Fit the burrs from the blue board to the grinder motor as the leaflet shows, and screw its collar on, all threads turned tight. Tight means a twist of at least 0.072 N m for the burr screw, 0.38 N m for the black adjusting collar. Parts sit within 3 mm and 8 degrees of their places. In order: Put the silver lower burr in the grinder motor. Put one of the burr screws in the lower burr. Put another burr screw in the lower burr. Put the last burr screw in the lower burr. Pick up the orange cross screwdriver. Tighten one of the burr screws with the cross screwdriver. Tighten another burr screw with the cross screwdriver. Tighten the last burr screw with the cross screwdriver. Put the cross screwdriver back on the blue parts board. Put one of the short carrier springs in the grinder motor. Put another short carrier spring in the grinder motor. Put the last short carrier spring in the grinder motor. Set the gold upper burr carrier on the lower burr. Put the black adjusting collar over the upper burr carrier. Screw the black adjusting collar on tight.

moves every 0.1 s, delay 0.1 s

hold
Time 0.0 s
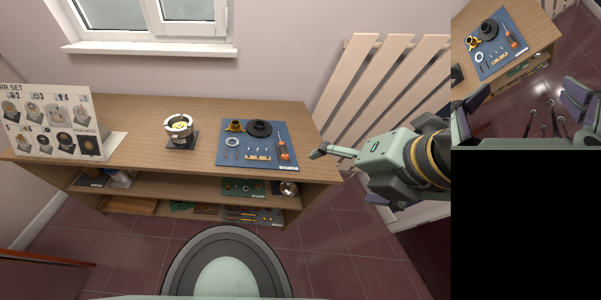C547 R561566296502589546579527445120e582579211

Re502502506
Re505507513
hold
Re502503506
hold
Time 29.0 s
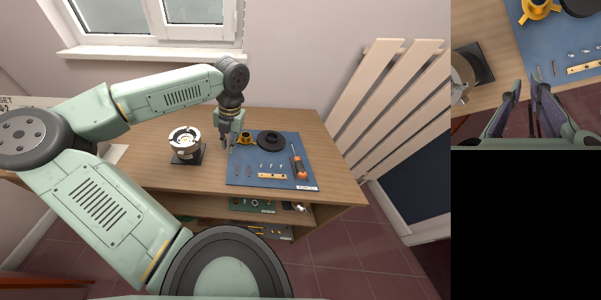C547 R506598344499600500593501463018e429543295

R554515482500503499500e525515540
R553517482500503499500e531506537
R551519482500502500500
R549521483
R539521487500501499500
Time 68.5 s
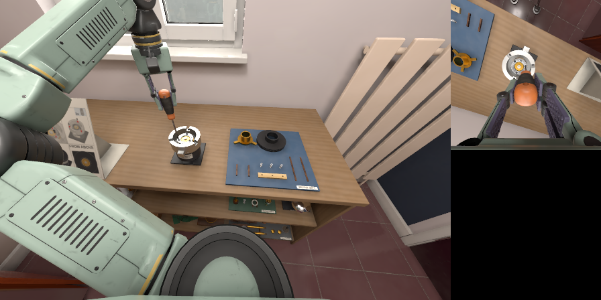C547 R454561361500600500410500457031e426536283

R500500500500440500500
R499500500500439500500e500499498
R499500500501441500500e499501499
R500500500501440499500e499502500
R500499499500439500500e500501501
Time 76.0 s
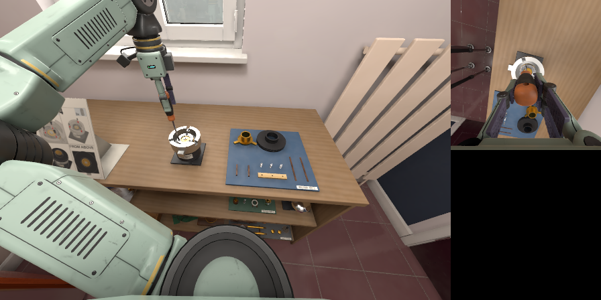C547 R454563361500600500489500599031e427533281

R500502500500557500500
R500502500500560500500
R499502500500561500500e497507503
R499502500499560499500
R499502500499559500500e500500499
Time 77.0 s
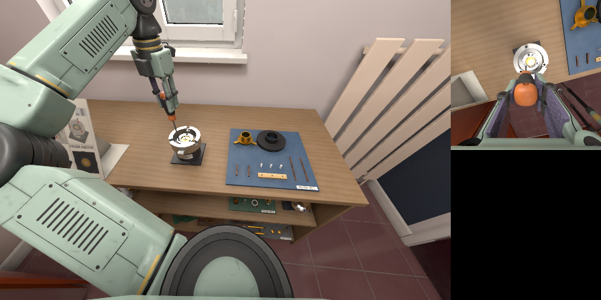C547 R454563361500600500587500452031e425540284

R500502500500560500500e501497498
R500502500499560501500e500501500
R499502501499559500500e500500501
R499502501499560500500e500501501
R500502500500559501500e500500500
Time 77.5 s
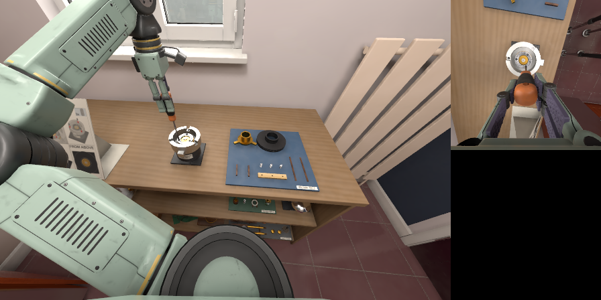C547 R454563361501600500495500400031e425539284

R500502500500560501500e500501501
R500502501500560501500e500500500
R500502501500560501500e500501501
R500502500500561501500e500499500
R500502500500557500500
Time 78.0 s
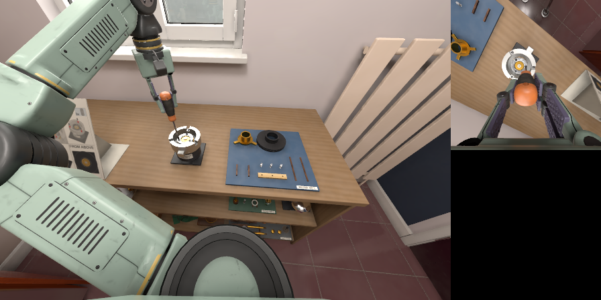C547 R454563361500600500408500460031e425539284

R500502500500536500500
R500502501500513500500
hold
hold
R500498500
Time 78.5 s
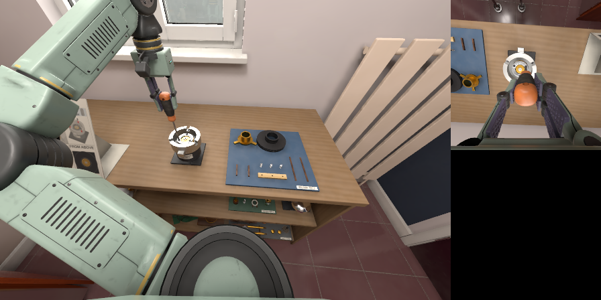C547 R454563361500600500400500503031e425541285

R500496500500496500500
R500495500500475500500e504488495
R500497500500453500500e505482491
R499499500500441500500
R499500500500441500500
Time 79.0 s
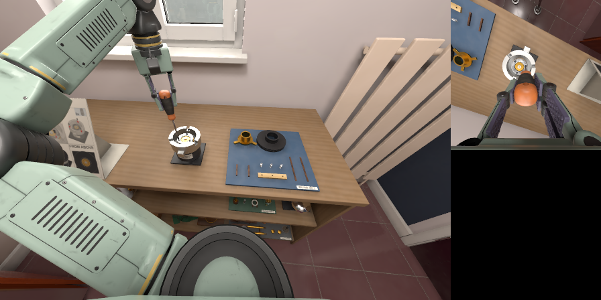C547 R454562361500600500410500457031e426537283

R499500500500440500500e502494496
R500499500501440500500e499502500
R500500500501442500500e500500501
R500500500500440500500e499502500
R500500499500440500500
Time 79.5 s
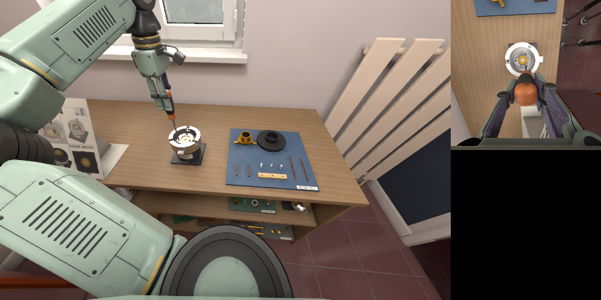C547 R454562361500600500500500400031e427533281

R500500500500441500500e500499500
R500499500500441500500e500500501
R500500500500440500500e499503501
R500500499500441500500e500501501
R501500500500440500500e500500500
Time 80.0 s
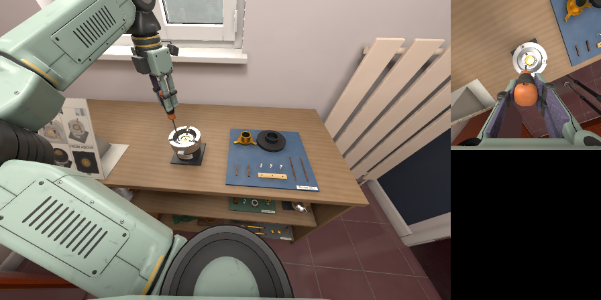C547 R454562361500600500590500456031e427533281

R500499500500440500500e499502501
R500500500500441500500e500500499
R500500500500440500500e500501500
R501499500500441501500e500500500
R501500500500439500500e499501500
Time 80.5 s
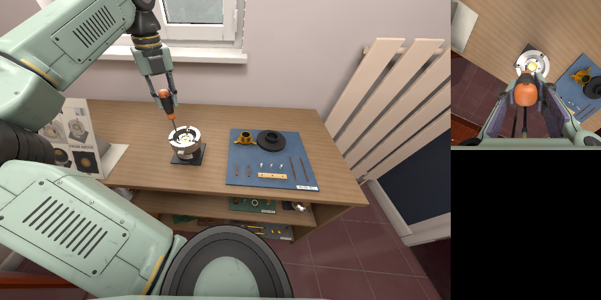C547 R454562361500600500579500561031e427533281

R500500500500440500500e501498498
R500500500500440500500e501499499
R500500500500444500500e500499499
R500503500500466500500
R500505500500491500500e497505500
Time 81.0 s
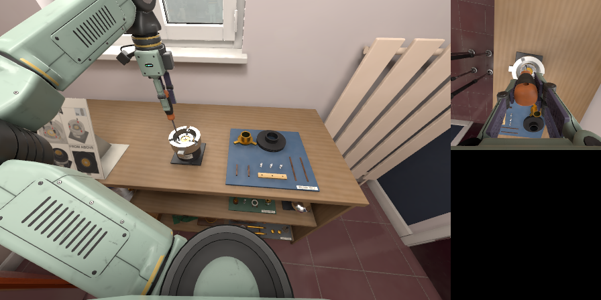C547 R454562361500600500487500599031e427533281

R500504500500523500500
R500502500500547500500
R500502500500557500500
R500502500500560500500e498507503
R500502500500560500500
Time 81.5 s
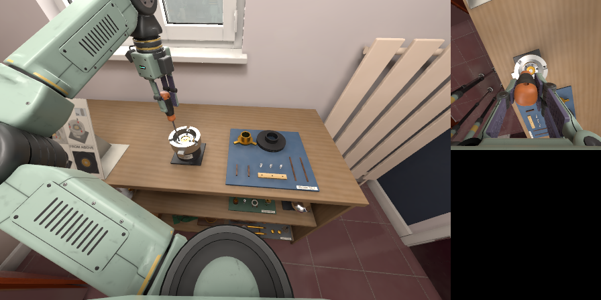C547 R454563361500600500548500588031e425539284

R499502500499561500500e500500499
R499502500499560500500
R499502500499560500500e500499499
R500502500499560500500e500500500
R499502500499560500500e500499499
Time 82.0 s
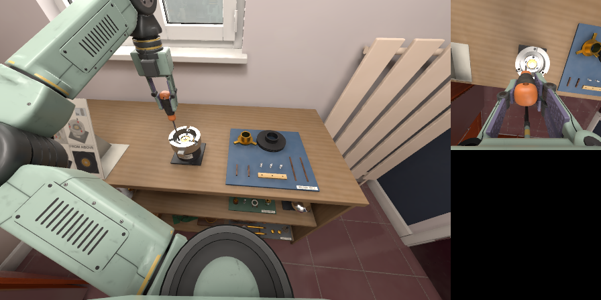C547 R454563361500600500600500495031e425539284

R500502500499561500500e500502501
R499502500499560500500e500500499
R500502500499561501500e501498499
R500502500499560501500e501498500
R500502501499560501500e500501501
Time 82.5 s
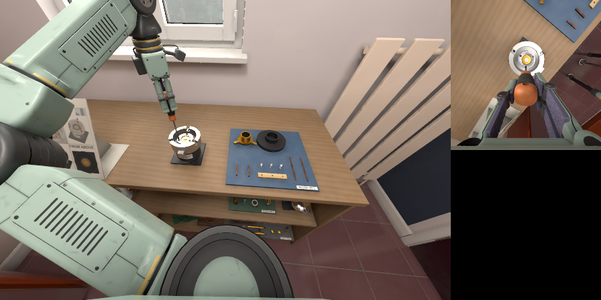C547 R454563361500600500539500408031e425539284

R499502501499560500500e500500501
R499502500499561500500e500500500
R500502500500561500500e500500499
R500502500500561501500e500500500
R500502501500561501500e500501501
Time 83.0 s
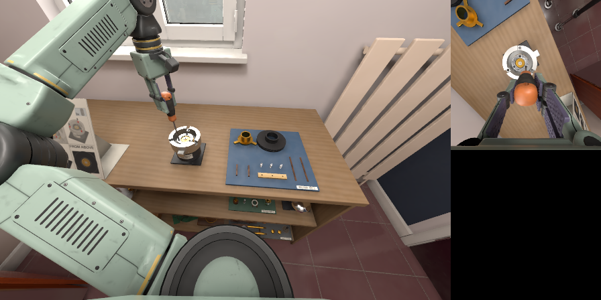C547 R454563361500600500434500425031e425539284

R500502501500560501500
R500502501500557500500
R499502500500535500500
R499502500500514500500
hold
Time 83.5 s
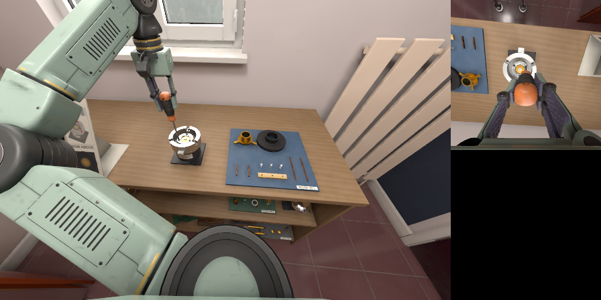C547 R454563361500600500400500502031e425543286

hold
R500498500
R500495500500496500500
R500495500500476501500e503488494
R500498500500453501500e504483491
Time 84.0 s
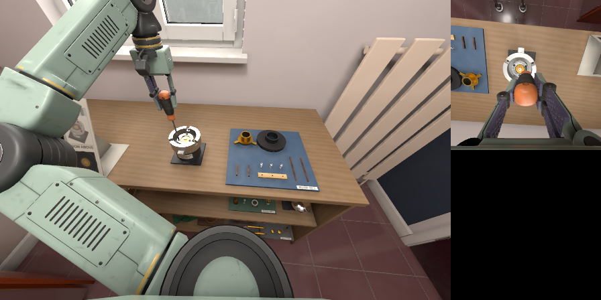C547 R454562361500600500400500496031e425542286

R500499500501442500500
R499500500501439500500
R499500500500441500500
R500499500500440500500e503492495
R500499499501442500500e500499498
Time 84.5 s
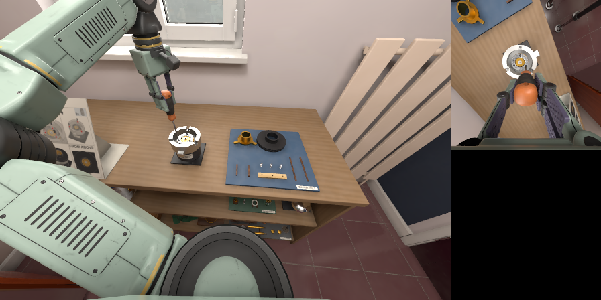C547 R454562361499600499456499410031e427534282

R499500500501440500500e499501499
R500500500500440500500e499502501
R500500500500439500500e500499500
R500500500501442500500e499502500
R500499499501440500500
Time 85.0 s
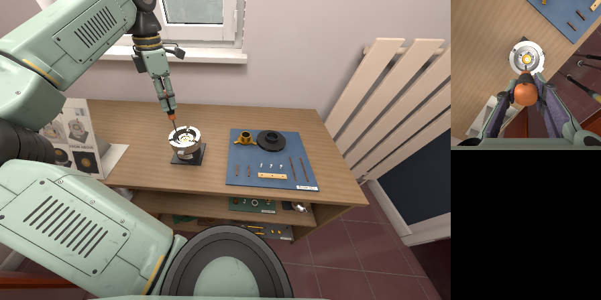C547 R454562361500600500562500422031e427533281

R500500500500441500500e500500500
R500499500500440500500e499501501
R501500500500440500500e499502501
R501500499500440500500e500501500
R501500500500440500500e501499499
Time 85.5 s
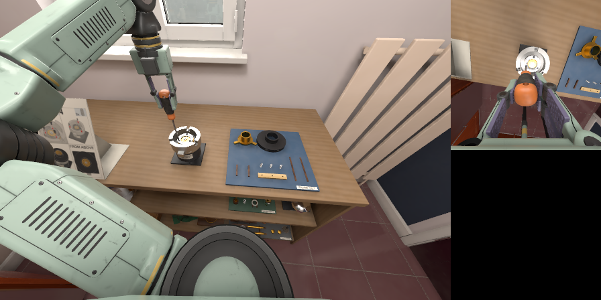C547 R454562361500600500598500522031e427533281

R500500500500442500500e500501502
R500499500500441500500e500500500
R500500500501439500500e499502500
R500500500501440500500e499501500
R500501500500445500500e499501501
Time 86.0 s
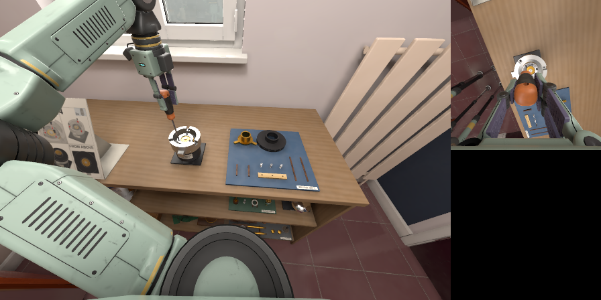C547 R454562361500600500524500597031e427533281

R500503500500464500500
R500505500500491500500
R500504500500523500500
R500502500500547500500e497511506
R500502500499558500500
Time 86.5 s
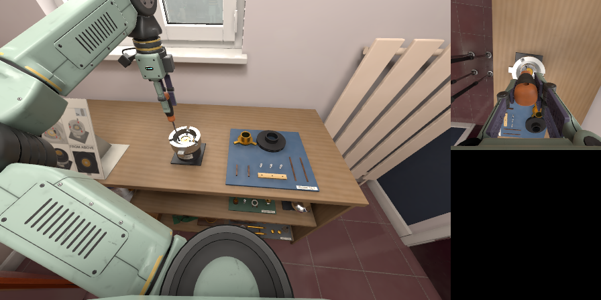C547 R454564361500600500506500600031e426535281

R500502500499561500500e497512507
R499502500499560499500e498506502
R499502500499561499500e498505501
R500502500500561500500e499501500
R500502500499560500500e501497498
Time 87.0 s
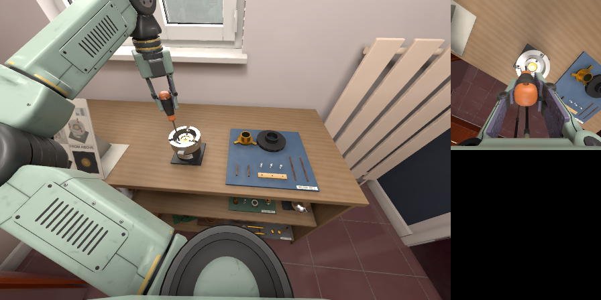C547 R454564361500600500592500538031e425540284

R500502500499560500500e500500500
R499502500499561500500e500500500
R499502500499562500500e500501501
R499502500499560500500e500500500
R500502500499560501500e500501501
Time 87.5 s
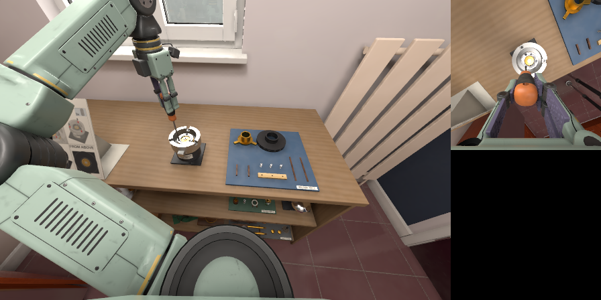C547 R454564361501600500575500433031e425539284

R500502500499560501500e500501500
R500502500499561501500e500502501
R499502500499561500500e500500500
R499502501499560500500e500501500
R500502500500561501500e500499500
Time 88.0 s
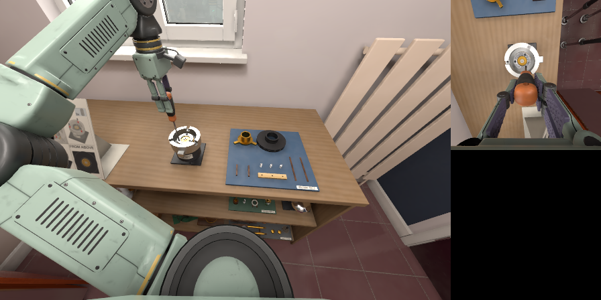C547 R454564361501600500473500404031e425539284

R500502500500561501500e500501500
R500502501500562500500e500500500
R500502501500559500500e500501501
R500502500500556501500
R500502500500535501500
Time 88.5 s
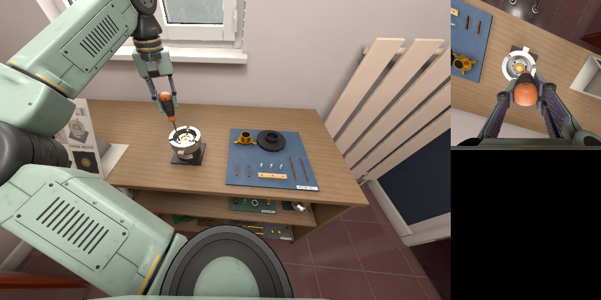C547 R454564361500600500402500481031e425539284

R499502501500514500500
hold
R500502500
R500501500
R500498500
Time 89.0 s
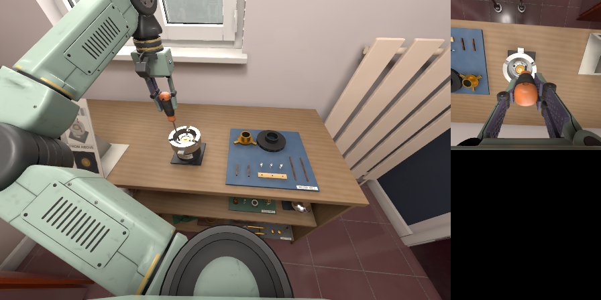C547 R454564361500600500400500503031e425542286

R500495500500496500500
R500495500500475500500
R500498500500453500500
R499500500500442500500e505481489
R499500500501442500500
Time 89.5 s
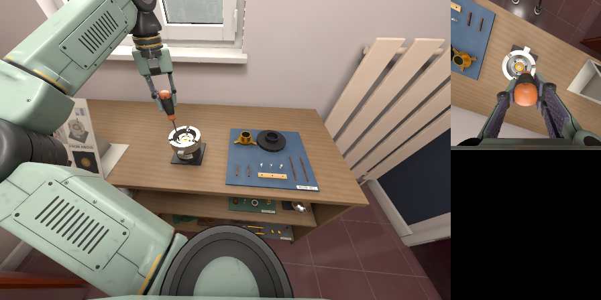C547 R454562361500600500410500457031e426538284

R500499500501440500500e502492495
R500499500500439500500e500499498
R499500500500440500500e500501501
R499500500500441500500e501498499
R500500499500440500500e500499499
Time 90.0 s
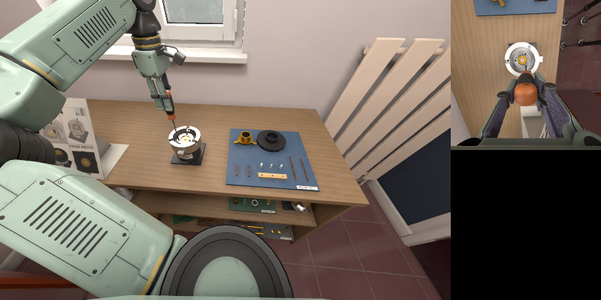C547 R454562361500600500499500400031e427534281

R500500499500439500500e499501500
R500500500500440500500e500499499
R500500500500441500500e500501501
R501499500500440500500e500500500
R501500500500441500500e499502500
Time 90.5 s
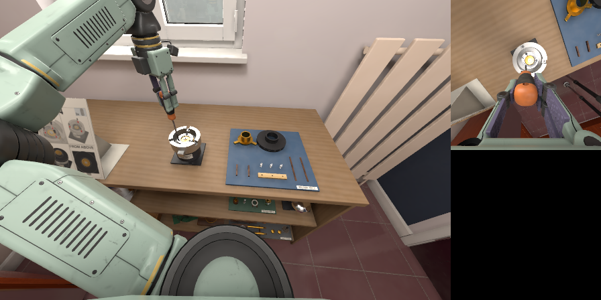C547 R454562361500600500590499456031e427533281

R500499500500440501500e500501501
R500500500500441500500e500500499
R500500500501440500500e500498498
R500500499500440500500e500498498
R501499500500441500500e500501501
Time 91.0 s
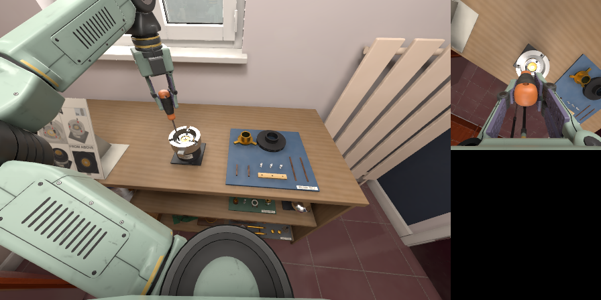C547 R454562361500600500579500561031e427534281

R501500500500441500500e501499500
R500500500500440500500e500501501
R500500500500444500500e501498499
R500503501500464500500
R500505500500490500500
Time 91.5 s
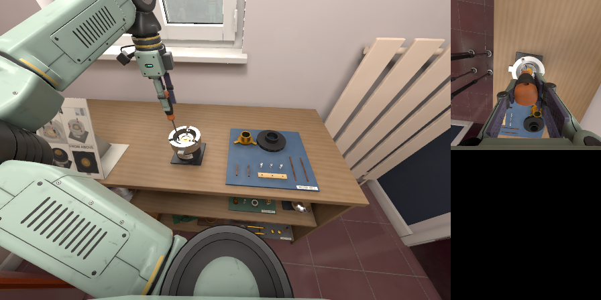C547 R454562361500600500486500599031e427533281

R500504500500521500500
R500502500500544500500e495511504
R500502500500554500500
R500502500500555500500
R499502500500555500500e496513506
